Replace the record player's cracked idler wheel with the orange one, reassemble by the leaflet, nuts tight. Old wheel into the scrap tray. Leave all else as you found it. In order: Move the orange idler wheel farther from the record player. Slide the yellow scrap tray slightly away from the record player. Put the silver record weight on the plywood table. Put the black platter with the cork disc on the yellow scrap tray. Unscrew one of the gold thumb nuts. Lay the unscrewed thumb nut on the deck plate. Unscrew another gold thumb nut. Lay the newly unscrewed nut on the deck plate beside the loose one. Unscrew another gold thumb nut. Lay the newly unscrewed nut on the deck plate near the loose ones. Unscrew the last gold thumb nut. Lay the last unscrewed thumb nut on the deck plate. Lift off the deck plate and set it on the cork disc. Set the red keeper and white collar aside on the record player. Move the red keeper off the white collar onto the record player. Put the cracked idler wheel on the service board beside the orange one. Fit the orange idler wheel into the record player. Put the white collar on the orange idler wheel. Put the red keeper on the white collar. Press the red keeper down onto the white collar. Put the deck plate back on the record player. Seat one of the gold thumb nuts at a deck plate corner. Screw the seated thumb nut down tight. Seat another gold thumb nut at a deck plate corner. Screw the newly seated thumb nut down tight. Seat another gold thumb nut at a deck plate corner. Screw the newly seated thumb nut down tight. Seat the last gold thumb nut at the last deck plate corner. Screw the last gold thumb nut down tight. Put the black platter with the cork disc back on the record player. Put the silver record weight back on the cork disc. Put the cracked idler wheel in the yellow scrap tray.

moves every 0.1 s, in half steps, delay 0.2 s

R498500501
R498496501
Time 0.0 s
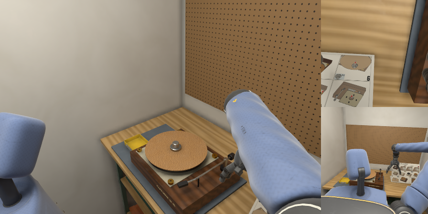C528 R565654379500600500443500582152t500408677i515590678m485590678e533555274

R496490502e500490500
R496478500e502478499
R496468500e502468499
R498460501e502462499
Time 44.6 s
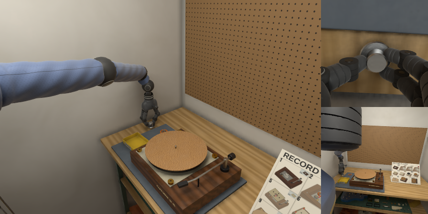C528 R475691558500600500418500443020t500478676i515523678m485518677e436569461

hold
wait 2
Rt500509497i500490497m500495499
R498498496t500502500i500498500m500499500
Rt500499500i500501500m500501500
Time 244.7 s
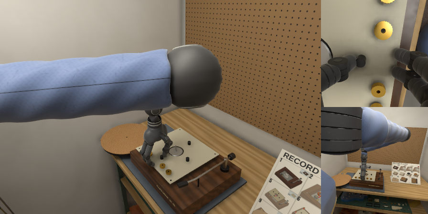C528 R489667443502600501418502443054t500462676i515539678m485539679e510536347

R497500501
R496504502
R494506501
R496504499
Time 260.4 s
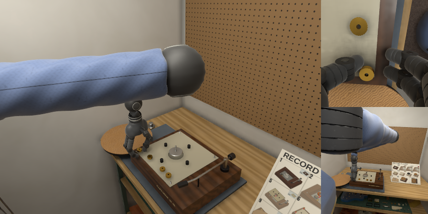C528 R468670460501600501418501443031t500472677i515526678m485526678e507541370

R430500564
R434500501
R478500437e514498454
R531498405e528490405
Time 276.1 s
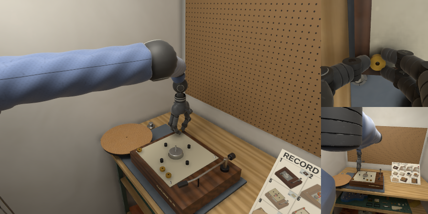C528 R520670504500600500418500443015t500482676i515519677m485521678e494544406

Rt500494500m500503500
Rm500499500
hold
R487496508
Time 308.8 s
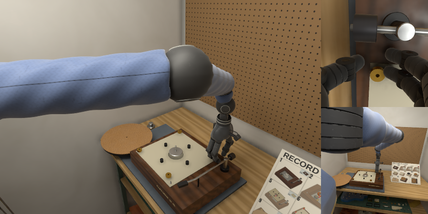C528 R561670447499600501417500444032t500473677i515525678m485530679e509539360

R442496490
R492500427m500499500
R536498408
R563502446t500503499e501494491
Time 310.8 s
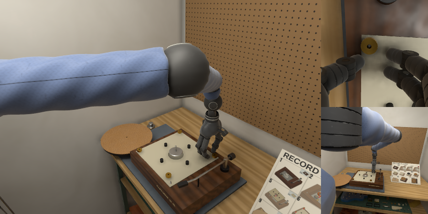C528 R550670452500600500417501444030t500473677i515526678m485526678e508539363

R558508508t500506499e493510553
R507498575e487510586
R451498590t500501500
R429496551
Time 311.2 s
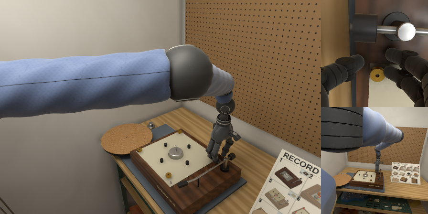C528 R561670447499600501417500444032t500473677i515526678m485530679e509539360

R442498490t500499500
R489500427
R536500408
R564502444
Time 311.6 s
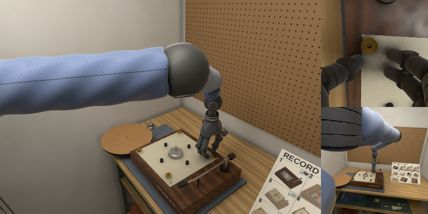C528 R550670452500600500417501444030t500473677i515526678m485526678e508539363

R559508506t500507499
R507500575t500502499e490506590
R451498593t500501500
R430496554
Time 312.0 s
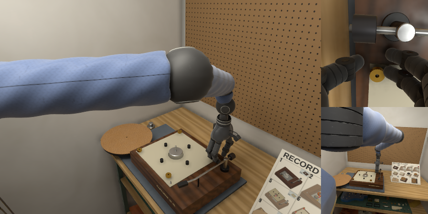C528 R561671447499600501417500444032t500473677i515526678m485530679e509540360

R440496488i500493499
R490500426
R536498408i500499500
R563502446
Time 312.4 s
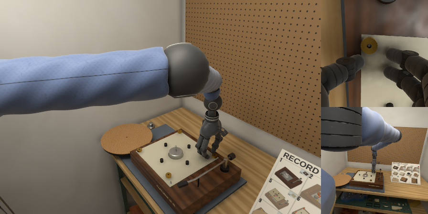C528 R550670452500600500417501444030t500473677i515526678m485526678e508539364

R558508508t500506499
R508500573
R456498593t500501500e485502582
R453498572t500499500e491500556
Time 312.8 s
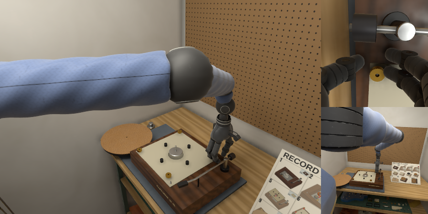C528 R561670447499600501417500444032t500473677i515525678m485530679e509540360

Rt500499500
R496502502i500493498
Ri500495499
R493498496
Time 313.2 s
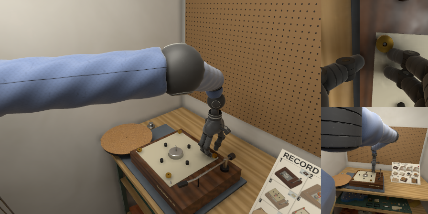C528 R555671458500600500417500444032t500473677i515528679m485526678e507540370

R472500481i500494499
R460500459
R491498424i500500499
R536498411i500502500
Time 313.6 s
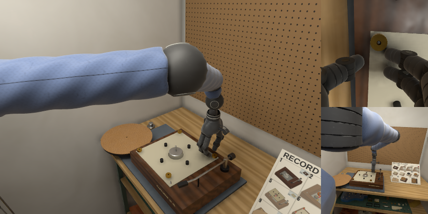C528 R551671456500600500417500444029t500473677i515523678m485525678e508540367

R565502447
R559508509t500506499i500502501
R508500573e488504589
R455498591498498499500t500501499e489502580
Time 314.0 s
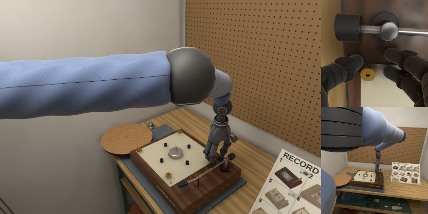C528 R559670444500600501418501443031t500472677i515524678m485525678e509539356

R457498541499484497500t500499500
R487500477501464498500t500499500
R506504456500436500500i500493498
R501502481502412501500i500497499
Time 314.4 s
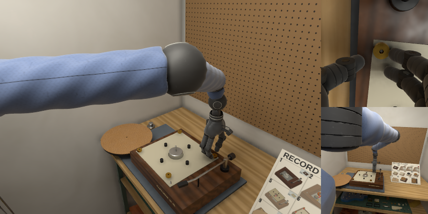C528 R555671453500600500422500437032t500473676i515529679m485526678e508540367

R496500502500402500500i500499500
R496500499500406500500i500501500e495472521
R497498501501442498500
R497498498501478498500
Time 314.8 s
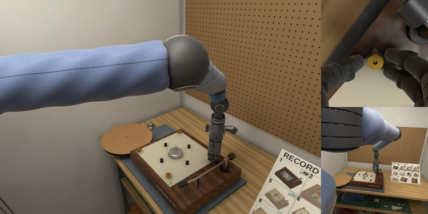C528 R556671450499600500476500403030t500473676i515525678m485525678e508535365

hold
hold
hold
R497500501
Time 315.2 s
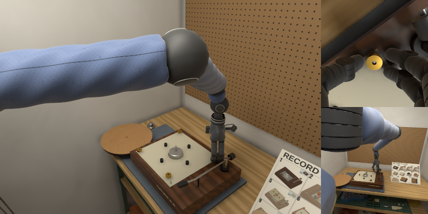C528 R556671450500600500493500400030t500473676i515526678m485525678e508532366

hold
R497500501
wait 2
Rt500504500i500496500m500496500
R497498501e500512500
Rt500504500i500496500m500496500e499514502
Rt500504500i500496500m500496500
Rt500504500i500496500m500496500
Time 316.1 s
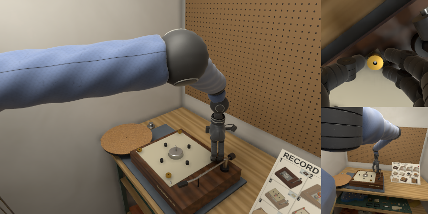C528 R556671450500600500493500400025t500475676i515523678m485523678e508533366

Rt500504500i500496500m500496500
Rt500499500i500496500m500496500
Rt500499500i500496500m500496500
Ri500496500m500496500
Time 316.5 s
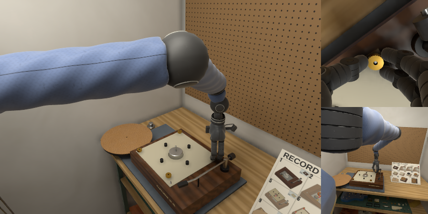C528 R556671450500600500493500400017t500479677i515519678m485519678e508533366

Ri500495500m500501500
R497500501500500500500t500504499i500498499m500497499
Rt500514495i500491496m500490496
Rt500518493i500488495m500486495
Ri500488495
Rt500516493i500487495m500487495
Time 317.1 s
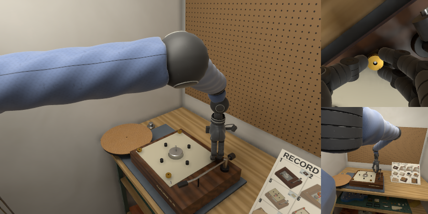C528 R556671450500600500493500400012t500481676i515515678m485515677e508534366

Rt500517493m500486495e501512498
Ri500486495
Rt500518492i500486494
Rm500486494
Rt500519492i500486494m500485494
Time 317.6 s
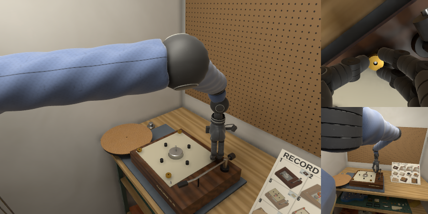C528 R556671450500600500493500400010t500481676i515514677m485514678e508535365

R497498501500514500500i500485494
R497498501500536500500t500520491
R496498499500554500500m500484493
R496498499500560500500i500484493
R496498499500560500500t500522490i500483492m500483492
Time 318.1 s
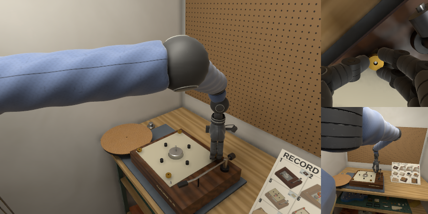C528 R556672450500600500481500402010t500481676i515514677m485514678e508536365

R496498499500560500500m500482492
R496498499500560500500t500523489
R496498499500560500500
R494498501500560500500
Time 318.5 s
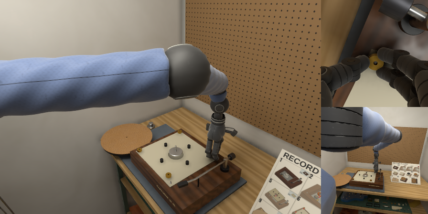C528 R556671450500600500441500419010t500481676i515513677m485514677e508540363

R494498501500560500500e499508502
R494498501500552500500
R494498501500536500500
R497498501500500500500
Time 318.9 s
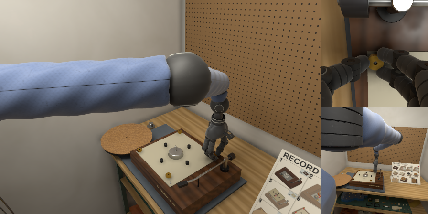C528 R556672450500600500412500452010t500481676i515513677m485514677e509543362

hold
hold
hold
hold
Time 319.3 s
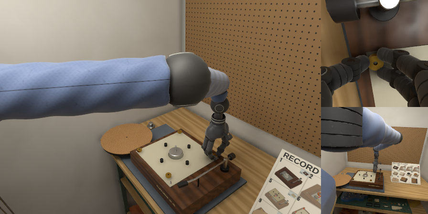C528 R556672450500600500408500460010t500481676i515513677m485514677e509543362

Rt500522490i500485494m500483493
Rt500511496i500493497m500492497
Rt500499500i500500499m500500501
Rt500498500i500501500m500501500
Rt500497500i500502500m500502500
Rt500497500i500503500m500504500
Rt500496500i500507500m500507500
Ri500508500m500507500
Rt500499500i500508500
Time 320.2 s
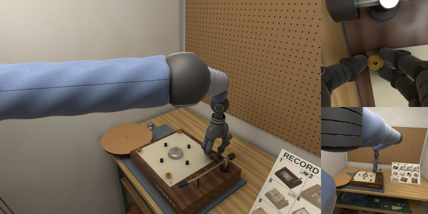C528 R556671450500600500408500460016t500478676i515516677m485517678e509543362

Ri500503501m500502500
hold
R497498498
Ri500499500
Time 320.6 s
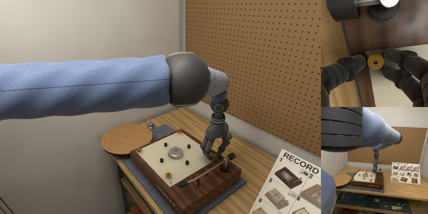C528 R556671450500600500408500460026t500475676i515525678m485523678e509543362

R498498499500490500500
R497496501501474498500
R497496501501452498500
R497498498498434499500
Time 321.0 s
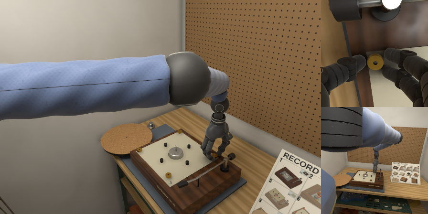C528 R556671450500600500411500455026t500475676i515524678m485523678e509543362

R496498499498424499500
R496498499500422500500e501476513
R497498498500442500500
R498496499500474500500
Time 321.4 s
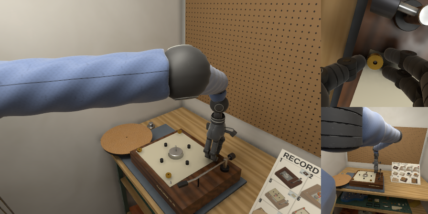C528 R556671450500600500443500418026t500475676i515524678m485523678e508540363

hold
hold
hold
hold
hold
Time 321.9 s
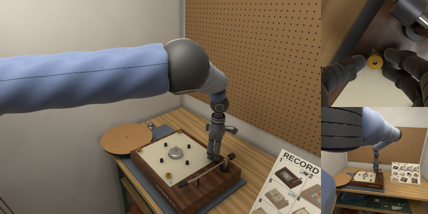C528 R556671450500600500459500409026t500475676i515524678m485523678e508537364

R497498498
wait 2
Ri500499500
Rt500504500i500495500m500495500
R498500499
Rt500504500i500495500
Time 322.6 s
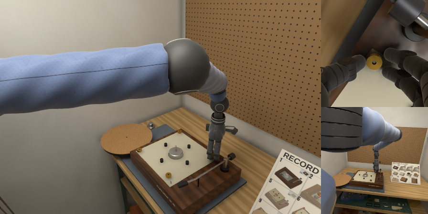C528 R556671450500600500459500409025t500475676i515523678m485523678e508537364

Rt500499500i500495500m500495500
R496500499i500495500m500495500
Ri500495500m500495500
Ri500495500m500495500
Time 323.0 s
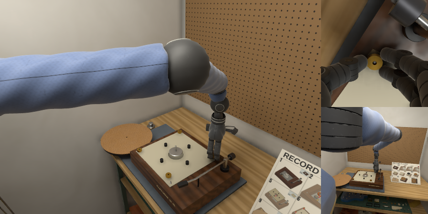C528 R556671450500600500459500409017t500477677i515517678m485517678e508537364

Ri500495500m500501500
Ri500494500m500501500
Rt500506498i500496498m500495498
Rt500515495i500490495m500487495
Rt500518493i500488494m500484494
hold
Rt500518493i500487494m500484494
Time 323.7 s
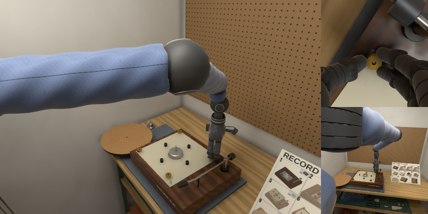C528 R556671450500600500459500409011t500478676i515511678m485514678e508537364

Rt500520491i500485492m500482492
Rt500522490i500483492m500481491
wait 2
R498500499500514500500m500481491
R498500499500536500500
R497500498500542500500
R496500499500532500500
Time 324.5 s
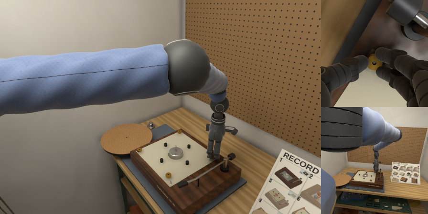C528 R556671450500600500453500412010t500479676i515510677m485514678e508537364

R496500499500524500500i500487493m500478490
R494502501500520500500i500492497m500477490
R493506503500518500500t500516494i500493497m500479492
R496506502500518500500
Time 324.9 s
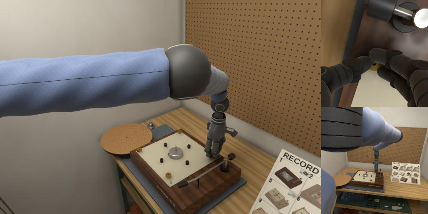C528 R557670449500600501434501425000t500488672i515501673m485515678e509539362

R496506502499528502500t500513495i500493497m500478491
R494508501499544502500t500514494i500492496m500476490
R494508501500544500500
R494508501500532500500
